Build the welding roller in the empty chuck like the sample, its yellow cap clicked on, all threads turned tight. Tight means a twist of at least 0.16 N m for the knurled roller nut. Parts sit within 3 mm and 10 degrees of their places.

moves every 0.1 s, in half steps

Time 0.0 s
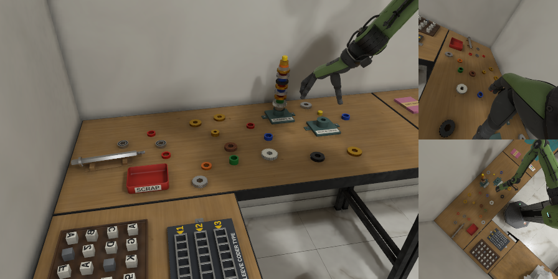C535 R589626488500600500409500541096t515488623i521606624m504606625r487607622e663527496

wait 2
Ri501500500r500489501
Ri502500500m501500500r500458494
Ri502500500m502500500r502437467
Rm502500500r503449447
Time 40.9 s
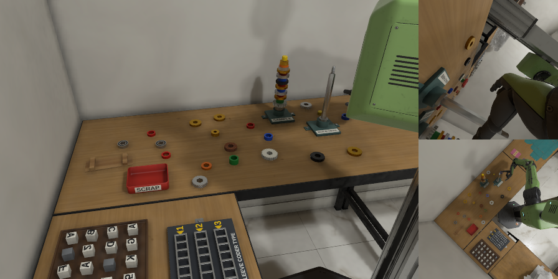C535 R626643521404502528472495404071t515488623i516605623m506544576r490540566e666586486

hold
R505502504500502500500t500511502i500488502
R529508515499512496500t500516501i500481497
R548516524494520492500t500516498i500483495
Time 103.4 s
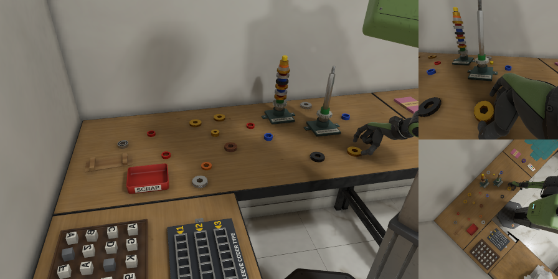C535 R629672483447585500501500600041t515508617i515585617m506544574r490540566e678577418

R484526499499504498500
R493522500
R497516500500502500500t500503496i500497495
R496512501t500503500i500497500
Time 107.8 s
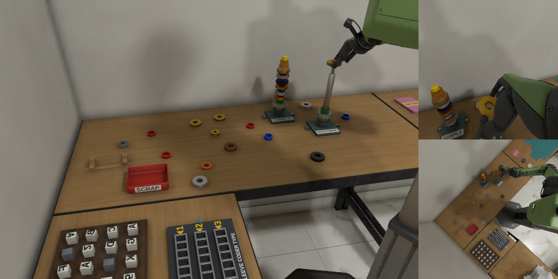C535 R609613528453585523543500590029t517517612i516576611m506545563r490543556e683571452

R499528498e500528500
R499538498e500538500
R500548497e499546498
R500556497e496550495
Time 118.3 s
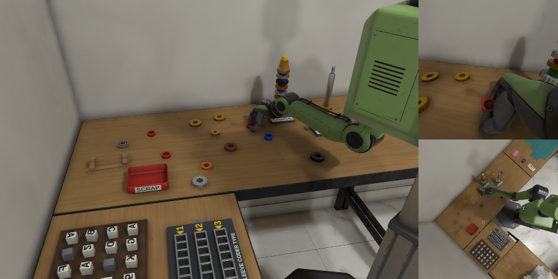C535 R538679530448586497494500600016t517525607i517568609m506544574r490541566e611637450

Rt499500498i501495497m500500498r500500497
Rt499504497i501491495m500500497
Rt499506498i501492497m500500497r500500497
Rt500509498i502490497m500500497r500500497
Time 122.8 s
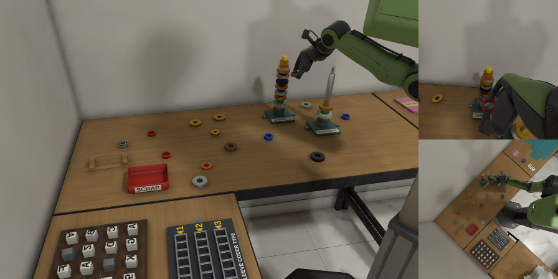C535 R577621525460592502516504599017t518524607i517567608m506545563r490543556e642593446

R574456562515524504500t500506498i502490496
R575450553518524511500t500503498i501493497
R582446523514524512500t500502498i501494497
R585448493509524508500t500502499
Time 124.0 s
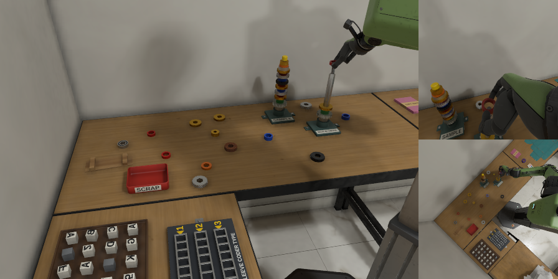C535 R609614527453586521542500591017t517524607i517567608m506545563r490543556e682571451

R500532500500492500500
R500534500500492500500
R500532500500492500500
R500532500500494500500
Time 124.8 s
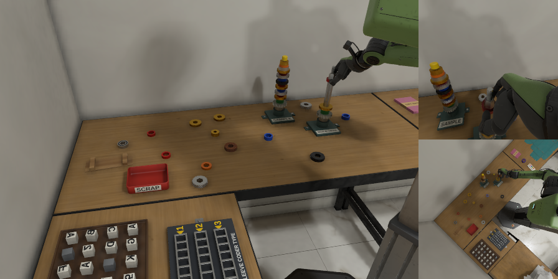C535 R609631527451586516531500595017t517524607i517567608m506545564r490543557e678577445

R500574500500492500500
R500574500500494500500
R500572500500494500500t500503498i501493497
R500566500t500502499i501494498m500500499r500500499
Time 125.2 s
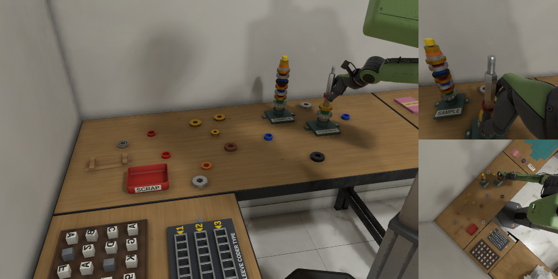C535 R609647527450586513526500597017t517524607i517567608m506545564r490543557e670583442

R500550500500498500500t500503498i501493497
R500534500t500502499i501494498
R500516500
hold
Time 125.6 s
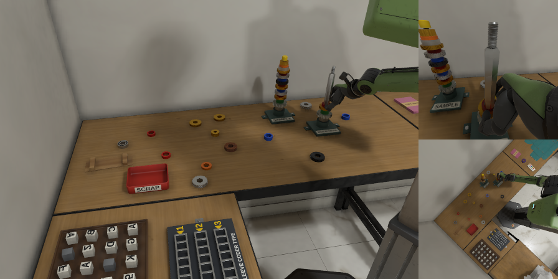C535 R609655527450586513525500597017t518524607i517567608m506545563r490543556e666585441

hold
R500502500500500500500i501495498
Rt500501500i500498500
Rt500499500i500501500
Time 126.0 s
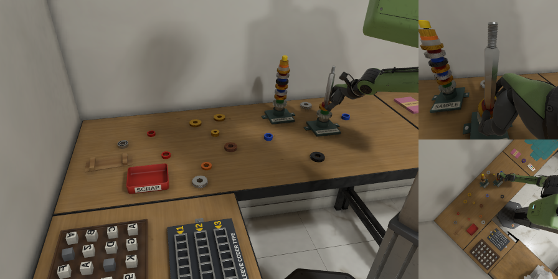C535 R609655527450586513525500597017t518524607i517568608m506545563r490543556e666585441

Rt500497500i500502500
Rt499496500i499504500
Rt499495500i499506500m500500501r500500501
Rt499495500i499507500m500499505r500498505
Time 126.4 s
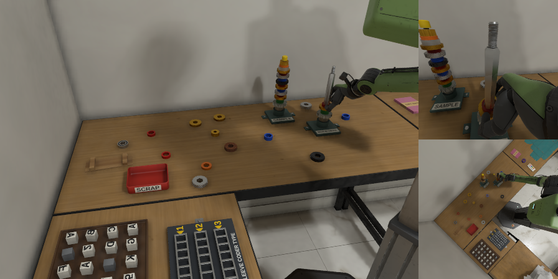C535 R609655527450586513525500597024t517520607i517572607m506545563r490543556e666585441

Rt498496500i499506500m500498507r500499505
R504500499t497494501i499508500m500498508r500499505
R524494495t497487510i498513510m500500506r500499505
R546492485t498488511i499513511r500499505
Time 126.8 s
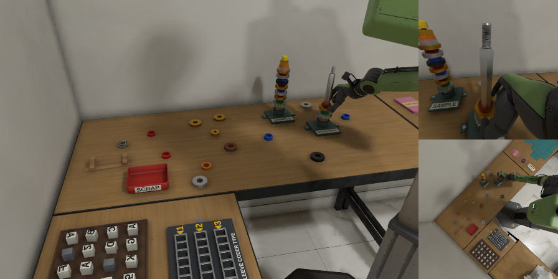C535 R612654526450586513525500597039t515510613i515584614m506543572r490540563e668584441

R563500470498498497500t500496506i500505507m500501502
R564516452494496495500t500501501i500498501
R547534432494492495500t501503500m500500501
R521546419492490496500i500498500
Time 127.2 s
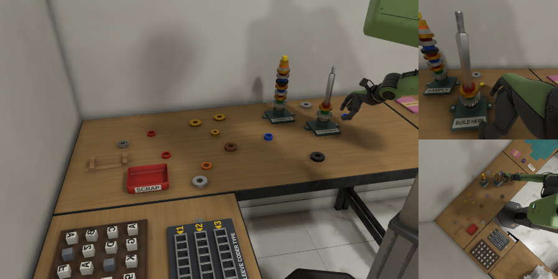C535 R624659515452588507521503598041t515509616i515585617m506544574r490540566e677578437

R491546412494488499500
R462536413497486502500
R435526427502486506500
R415520444504488509500
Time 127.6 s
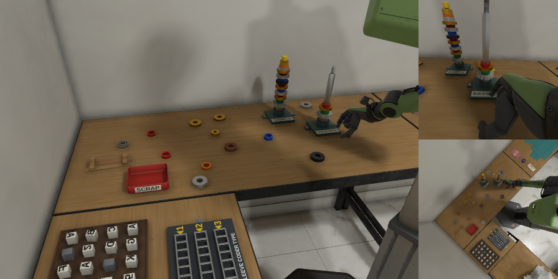C535 R616666500451587502512505599040t515509617i515585617m506544574r490540566e673582425

R401516469506492511500
R394514492506496508500
R396512516503498508500
R399510532503500508500
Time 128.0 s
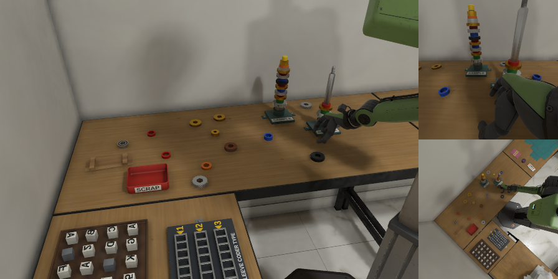C535 R592669498444583503508501600040t515509617i515585617m506544574r490540566e656590421

R401504542504498505500
R403498544504494499500
R398494534503490498500
R397494520503488498500
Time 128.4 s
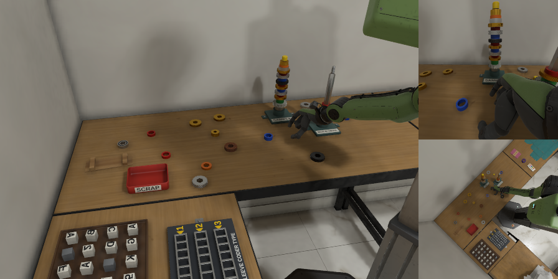C535 R571669507444583503503499600040t515509617i515585617m506544574r490540566e638595428

R408496502500488497500
R424498489499490498500
R444500485497494500500
R462500486498496501500
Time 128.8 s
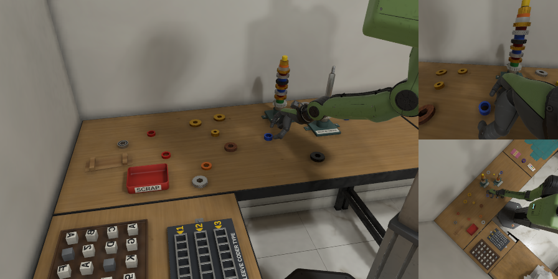C535 R556669505444583499497500600040t515509617i515585617m506544574r490540566e626596431

R480500490
R493498498500498500500
R500498500
hold
hold
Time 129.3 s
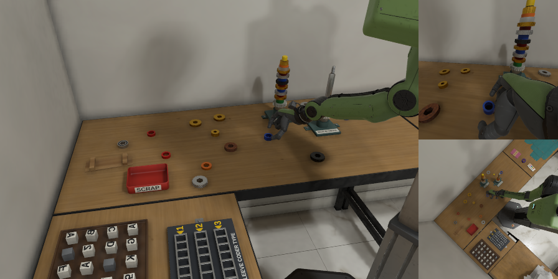C535 R555669504445583498496499600040t515509617i515585617m506544574r490540566e624596430

hold
B500500503
B500500513
B500500527
R497500500 B500500541
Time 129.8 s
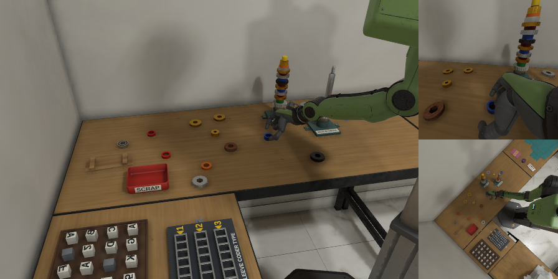C535 R551669502445583496492499600040t515509617i515585617m506544574r490540566e623596431

B500500553
R497500500 B500500562
B500500569
R499500498 B500500574
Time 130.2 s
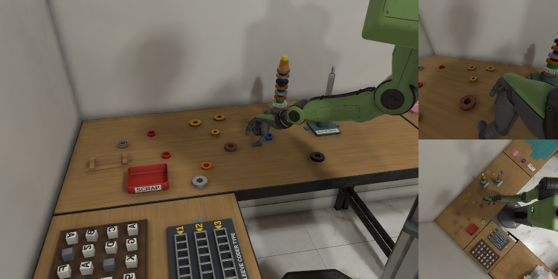C535 R532669491446583486475500597040t515509617i515585617m506544574r490540566e615596434

B500500577
B500500577
B500500575
B500500570
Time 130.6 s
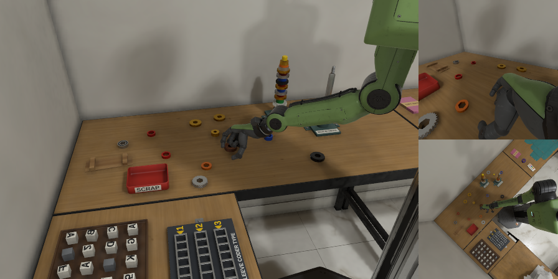C535 R513669475450583476456500590040t515509617i515585617m506544574r490540566e605596435

B500500563
B500500553
B500500541
R501500502 B500500529
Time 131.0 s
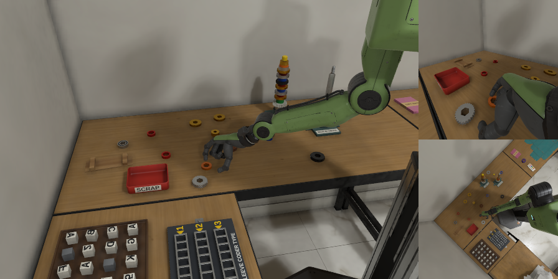C535 R499669456455583467440500580040t515509617i515585617m506544574r490540566e598596435

B500500516
R501500502
hold
hold
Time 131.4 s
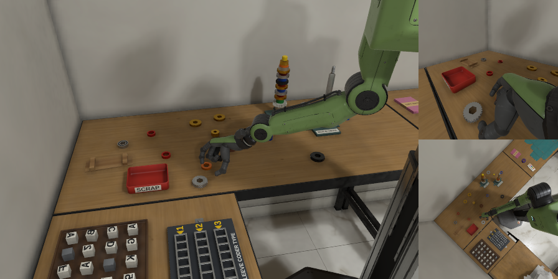C535 R497669453456583466438500578040t515509617i515585617m506544574r490540566e597596435

hold
hold
R485504486500498500500
R469508473500496500500
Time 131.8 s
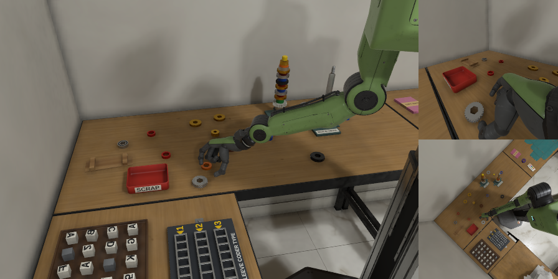C535 R495669452456583465437499578040t515509617i515585617m506544574r490540566e596596435

R464514469500494500500
R469520473500496500500
R480522483500496500500
R490520490
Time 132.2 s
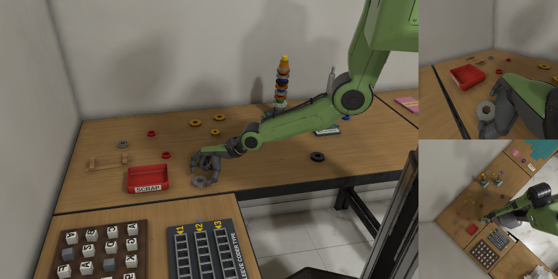C535 R490674447458583464434500575040t515509617i515585617m506544574r490540566e587595433

R496518495
R499516498
R497512500
R500510500t500502496i500497495
